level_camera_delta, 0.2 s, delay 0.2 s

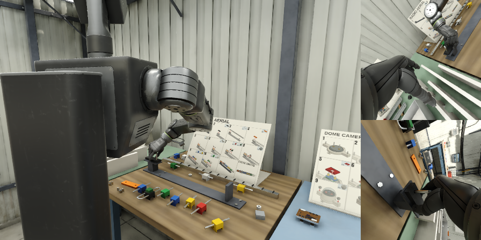R -144 382 1041, -38 87 31, -64 -1 -77, 15, tips 12 20 104, 13 58 105, 5 38 53, -8 35 47, -18 35 43. L -362 220 1108, 0 100 -1, -88 0 -47, 58, tips 13 9 104, 13 -86 105, 5 -37 62, -8 -34 55, -18 -32 50. Base. Camera 454, 0 17 99, 100 1 0

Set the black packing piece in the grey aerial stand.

R500499500500500500504t500497500i500503500m500500500r500500500l500500500 L500500500500500500476t500481501i500515501m500500501r500500500l500500500 B500500500
